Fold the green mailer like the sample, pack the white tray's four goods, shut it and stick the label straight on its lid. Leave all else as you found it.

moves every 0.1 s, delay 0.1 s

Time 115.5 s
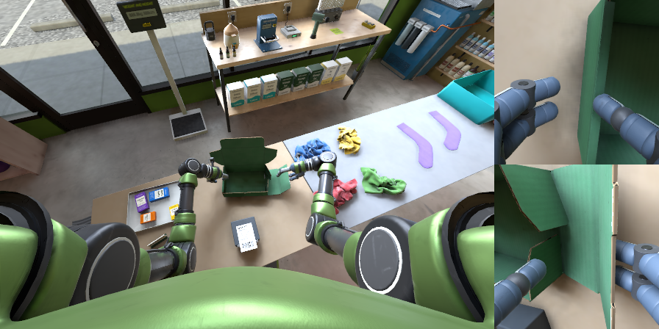C560 R547706354448585503585552505052t500466646i512535647m488534646e563654273 L462713352511597520599489501027t500522644i512478647m488477647e444657254 E500560

R458473495510499502500m500498501 Lt500504502
R455478495510499503500i500497500 Lt500504502
R454483495509499502500
R452488496508500502500i500497500m500498500 Lt500503502
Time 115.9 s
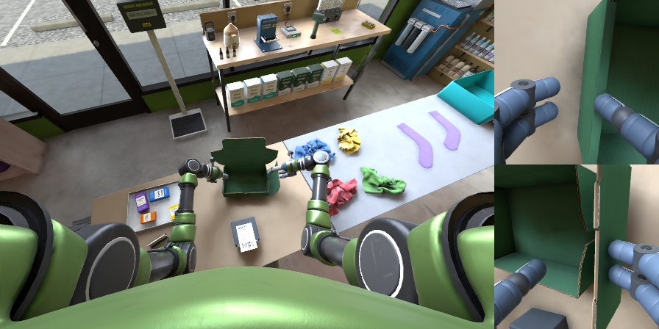C560 R534698353446583512584553511051t500466646i512534647m488534647e559656265 L462713352511597520599489501029t500524645i512478647m488477647e444657254 E500560

R451493496506500501500
R451500497504500501500i500499500
R453507497i500501500m500498499
R461514498502501499500
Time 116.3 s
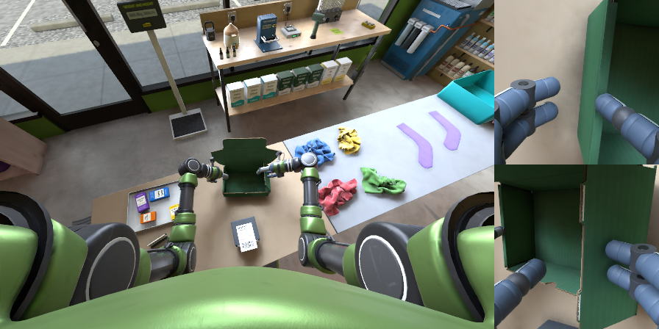C560 R519697352446582516584552514049t500466646i512532647m488532647e556656260 L462713352511597520599488501030t500524646i512478647m488477647e444657255 E500560

R471518499501501498500
R480521499501501496500 L500507498t500501501
R485523499500502494500
R488525499500502492500
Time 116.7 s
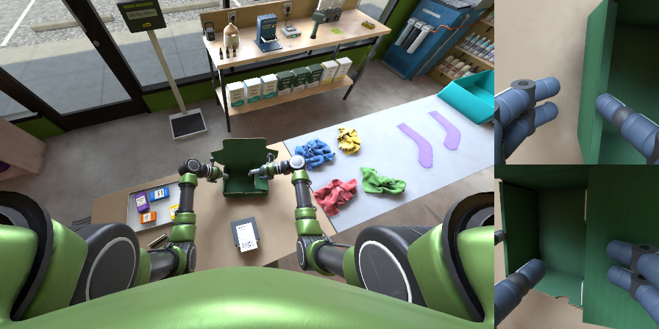C560 R511703352449584518586549514050t500466646i512533647m488532646e555656259 L462713352511597520599488501030t500524646i512478647m488477647e444657255 E500560

R491526499500502490500
R494527500501503488500m500500501
R497524500501503488500m500501501
R500509500501501496500m500502501
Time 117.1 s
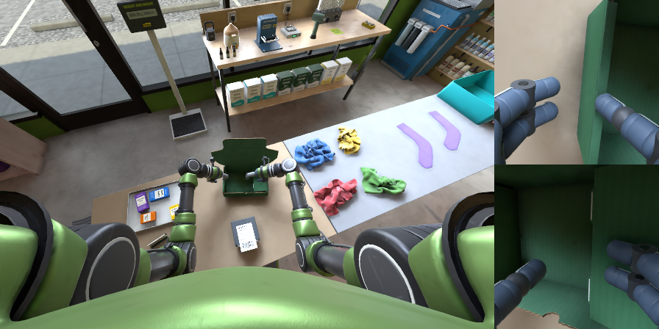C560 R509712352460590519592538512048t500466646i512533647m488530646e554656259 L462713352511597520599488501029t500524646i512478647m488477647e444657255 E500560

R505490500500499506500m500503501 Lt500501501
R513477500500497514500m500504501
R520472500500496517500m500504501
R527472500499496518500m500504501
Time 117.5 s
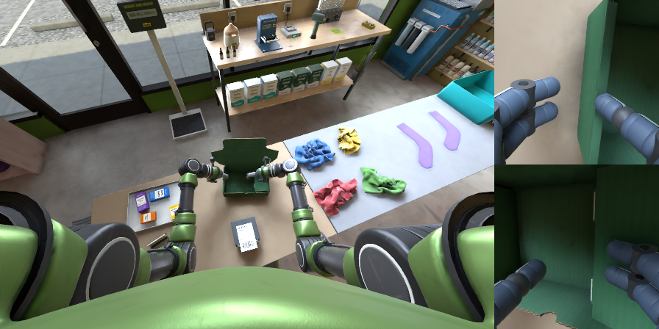C560 R512707352452586518588546513049t500466646i512533647m488532647e555656259 L462713352511597520599488501029t500524646i512478647m488477647e445657255 E500560

R532473501499497517500m500504500
R540478502497498516500 Lt500501501
R548482503496500514500
R554488504494502512500
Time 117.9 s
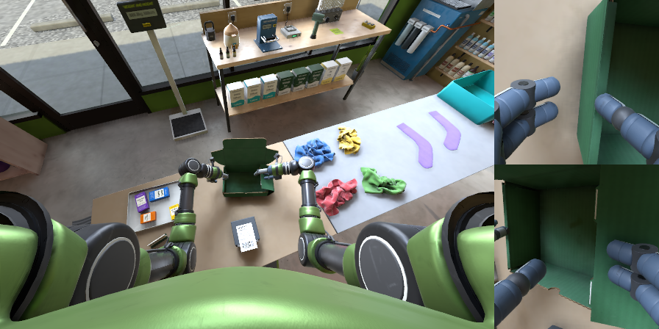C560 R523700353437576515578561514050t500466646i512533647m488534647e557656262 L462713352511597520599488501029t500524646i512478647m488477647e444657255 E500560

R558493504493503509500 Lt500500501
R560498504493504506500
R559501504493504503500m500499500
R553504503494504501500m500498500
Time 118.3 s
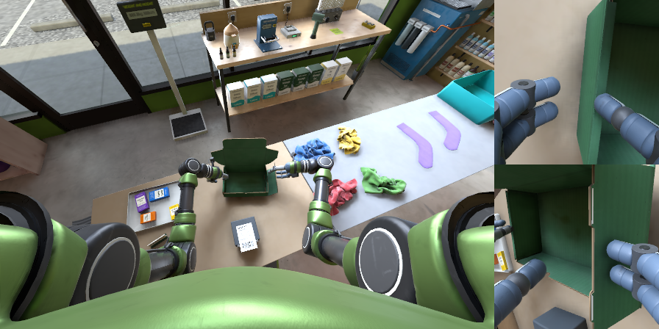C560 R541698354431572512572569506051t500466646i512533647m488535647e562655269 L462713352511597520599488501029t500523645i512478647m488477647e444657254 E500560

R545504503495504500500
R530503501
Lt500501501
hold
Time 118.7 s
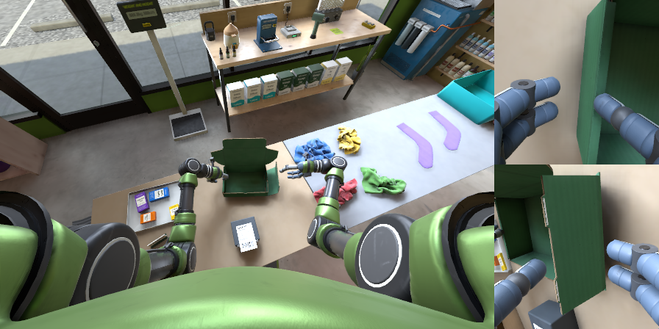C560 R553699354431572511572569501050t500466646i512533647m488534647e566653273 L462713352511597520599488501028t500523645i512478647m488477647e444657254 E500560

hold
R499500500 Lt500502501
hold
R502504500500501501500t500509500i500491500m500491500
R506510499501503503500t500503500i500498500m500497500
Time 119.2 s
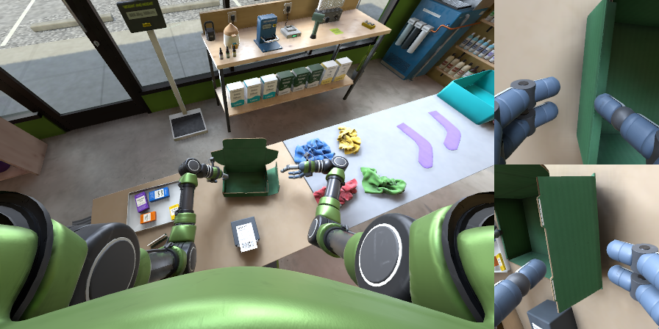C560 R553700354431572511572569501048t500467646i512532647m488532647e567653273 L462713352511597520599488501029t500524645i512478647m488477647e444657254 E500560

R509519499501504505500t500512497i500491498m500491498
R507528499501504505500t500505500i500495500m500495500
R502534499501504504500m500495500
R497536499501503503500t500501501i500497501m500497501
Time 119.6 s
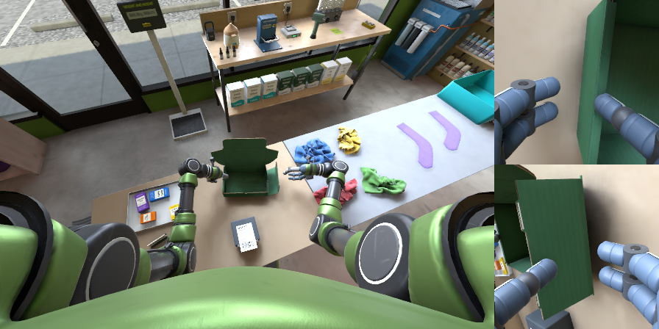C560 R556707354428568515569573498032t500476645i512524646m488525646e569652275 L462713352511597520599488501029t500524645i512478647m488477647e444657254 E500560

R492533499t500509498i500493499m500493499
R487527498500501501500t500501500i500499500m500499500
R483517499500501501500 Lt500502502
R478507499501501501500t500496501
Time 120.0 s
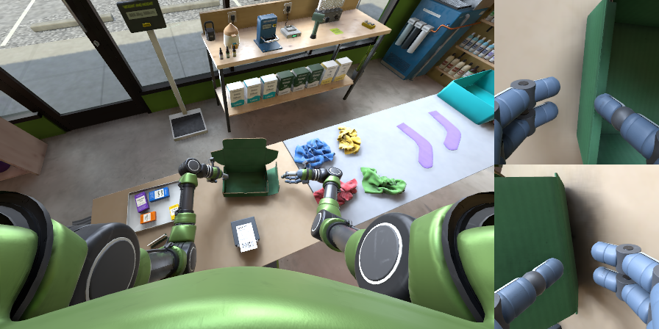C560 R553716354427566517567574497026t500479645i512521646m488522646e570651277 L462713352511597520599488501029t500523645i512478647m488477647e444657254 E500560

R475498499502500501500
R472493499503500501500
R471491498504500501500
R469491498504500501500
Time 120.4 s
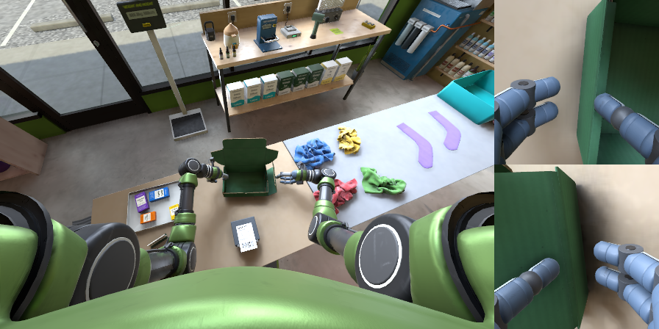C560 R545715354426565518566575499029t500477645i512522647m488523646e566653274 L462713352511597520599488501029t500523646i512478647m488477647e444657254 E500560

R468492499504500499500 Lt500502501
R468493499504500497500
R469495498505499492500
R472497498505497486500t500499501
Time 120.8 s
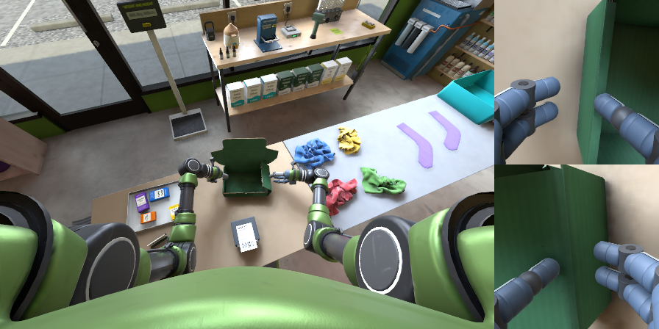C560 R535713354428566521568573503029t500477645i512522647m488523646e561655268 L462713352511597520599488501029t500523646i512478647m488477647e444657255 E500560

R475499497505495480500
R479501498504495477500
R483501498502496475500t500499500
R487502499500498475500
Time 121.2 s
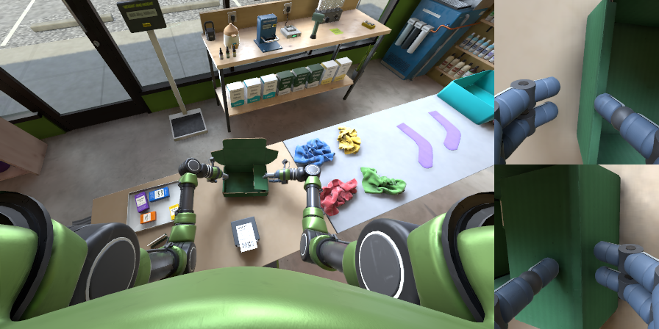C560 R528714353444580521583555509029t500476646i512522647m488523646e558656262 L462713352511597520599488501029t500524646i512478647m488477647e444657255 E500560

R490502500498500474500
R492504500498502474500 Lt500502501
R494507501498503474500
R494511501499503474500
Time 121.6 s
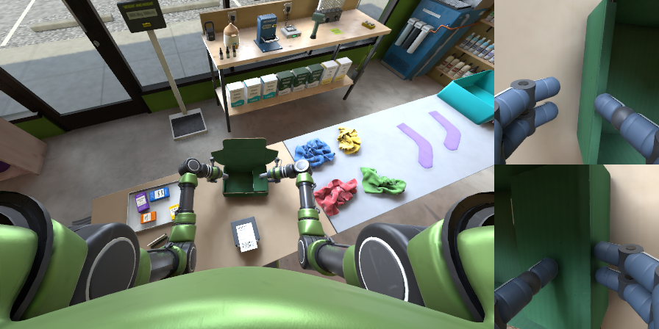C560 R526715353469593519595530508030t500476646i512523647m488523646e556656259 L462713352511597520599488501029t500524646i512478647m488477647e444657255 E500560

R495516501499503477500
R497522500499503481500
R498527500500503487500
R499531500500502491500
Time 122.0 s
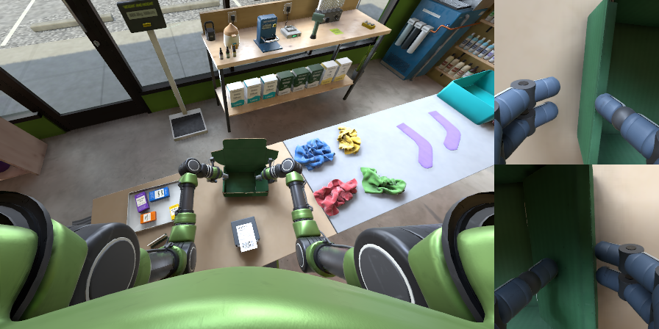C560 R526720354490598519599510505030t500476645i512523647m488523647e555656259 L462713352511597521599488501029t500524646i512478647m488477647e444657255 E500560

R500528500t500501500
R500519500 Lt500501501
Rt500502500
hold
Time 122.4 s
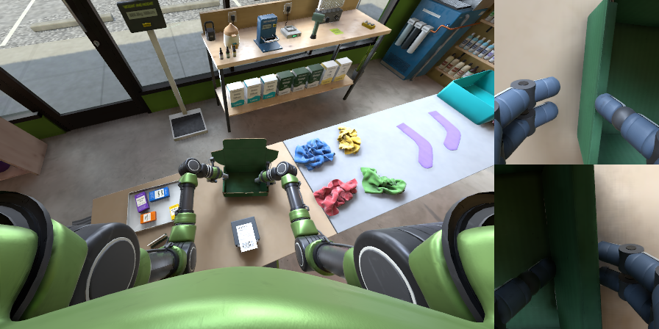C560 R525728354496598519600504503031t500475646i512523647m488523647e554656260 L462713352511597520599488501029t500524646i512478647m488477647e444657255 E500560

Rt500502500
Rt500502500
Rt500501500i500496500m500496500
R501501500500500499500i500495500m500495500
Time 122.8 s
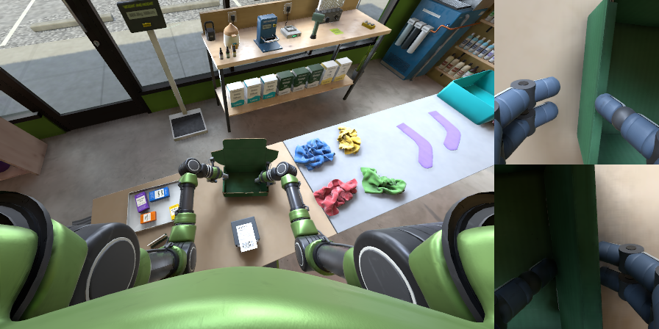C560 R525728354496598519600504503030t500476646i512523647m488523647e554656260 L462713352511597520599488501029t500524646i512478647m488477647e444657255 E500560

R501502500500500498500i500498500 Lt500500501
R502502500t500504499i500499499m500499499
R503502500t500508498i500497499m500498499
R504501500t500510497i500495498m500496498
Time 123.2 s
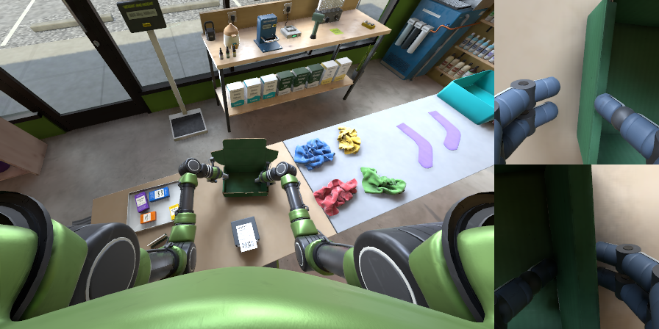C560 R526728354497598519600502503026t500477645i512520646m488520646e554656260 L462713352511597521599488501029t500524646i512478647m488477647e444657255 E500560

R505501500
R505500500t500509498i500495499m500495499
R505500500m500496499
R505500500
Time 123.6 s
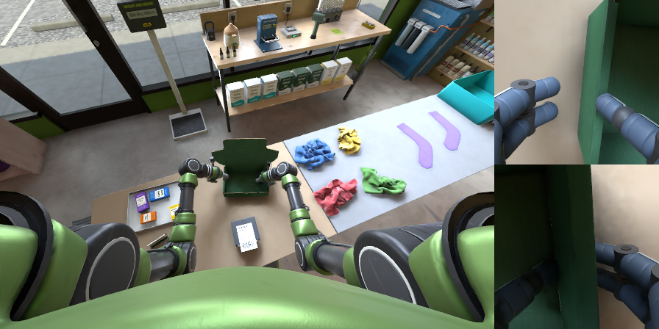C560 R527728354497598519600502504023t500478645i512518646m488518646e554656260 L463713352511597521599488501030t500525646i512478647m488477647e445657255 E500560

Rt500509497m500498499 Lt500499500
R503500502502501499500i500497499 Lt500498500
R503500504503500499500m500498500
Lt500496500
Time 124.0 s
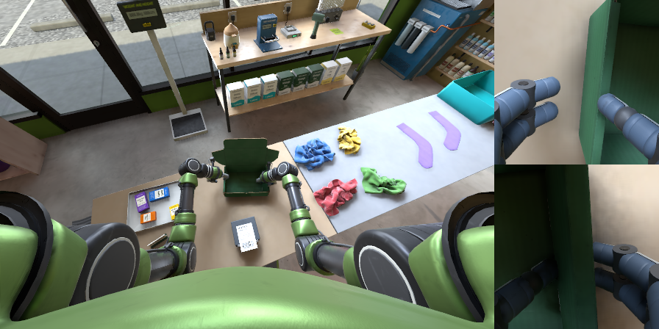C560 R528728354497598520600502503023t500478645i512518646m488518646e554656259 L463713352511597521599488501032t500527646i512478647m488477647e445657255 E500560

hold
Lt500495499
Lt500494499
Lt500493499
hold
Lt500492499
hold
Rt500516494i500492497m500493497 Lt500491499
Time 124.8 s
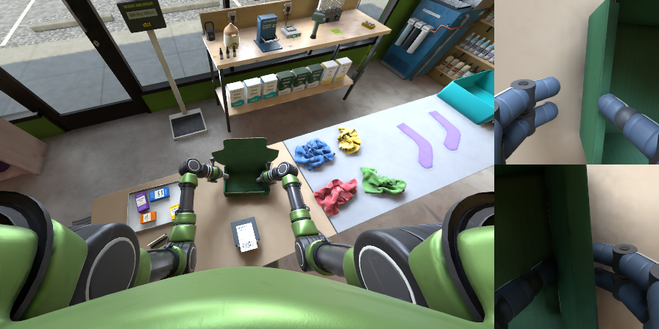C560 R528728355497598521600502504023t500478645i512518646m488518646e554656259 L463713352511597521599488501032t500526646i512478647m488477647e444657255 E500560

Rt500524490i500486495m500487495
Rt500526489i500485494m500485495 Lt500491499
Ri500485494m500486495 Lt500491499
R500499500t500518492i500485494m500486495 Lt500492499
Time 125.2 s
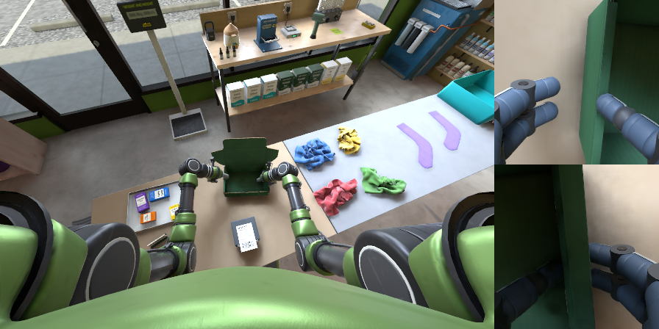C560 R528728355498598521600502504005t500489641i512511644m488512644e554656259 L463713352511597521599488501028t500523645i512478647m488477647e444657254 E500560

Rm500488496
Rt500515494
Ri500488496
Rt500516493 Lt500495500
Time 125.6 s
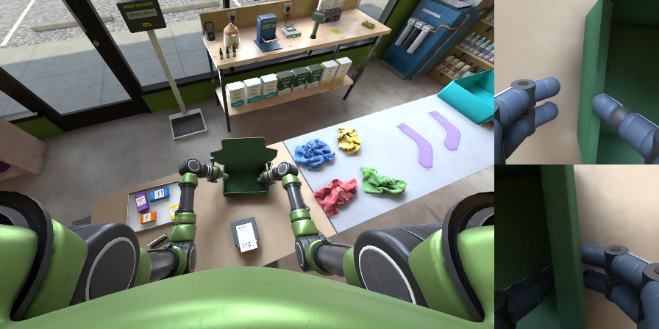C560 R528728355498598521600502504004t500489642i512510644m488510644e554656259 L463713352511597521599488501027t500522645i512478647m488477647e444657254 E500560

Rt500517492i500487495m500487495
Lt500496500
hold
Lt500497500
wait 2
L498503498t500506500i500492500m500493500
L498498498t500517500i500484500m500484500
Ri500486494 L498490498t500527500i500479500m500479500
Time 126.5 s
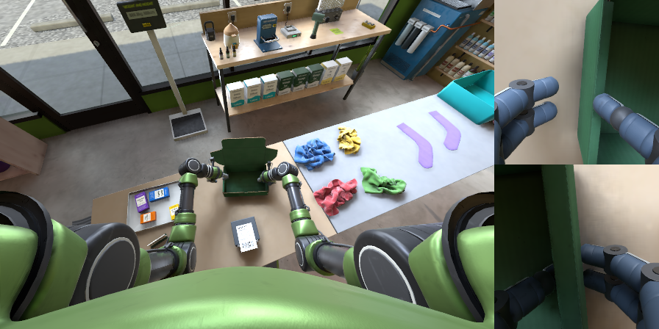C560 R528728355498598521600501504004t500490642i512510644m488510645e554656259 L462713352511597520599489501037t500526645i512472647m488472647e444657254 E500560

L501481497t500528499
Ri500485494m500486494 L506479496t500514500
L513482493501501499500t500502500
L524488491503503498500t500496501
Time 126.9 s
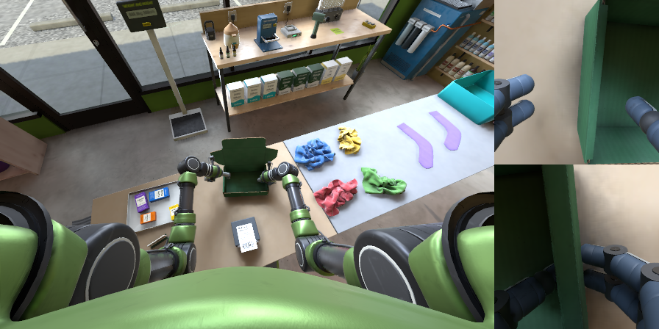C560 R528728354498598521600501504004t500489642i512510645m488510644e554656259 L464707351510597520599489501076t500549645i512457647m488456647e445657253 E500560

L535491489506505496500t500496500
L549494485510509494500
L559495481513513493500
L565497475515515492500
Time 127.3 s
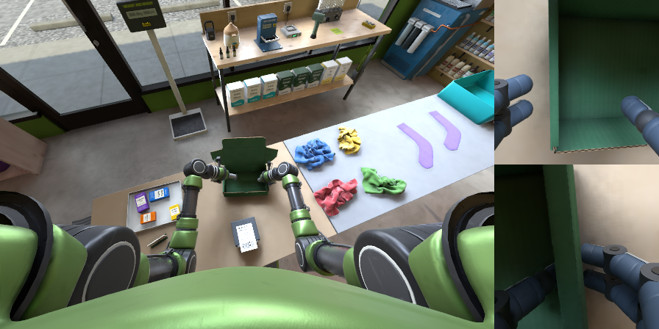C560 R528728354498598521600501504004t500489643i512510645m488510644e554656259 L477705347517595527599485492072t500546645i512456647m488456647e445657247 E500560

L567497472515515492500
L564499472514514492500
L561501475513512492500
L554504483511510492500
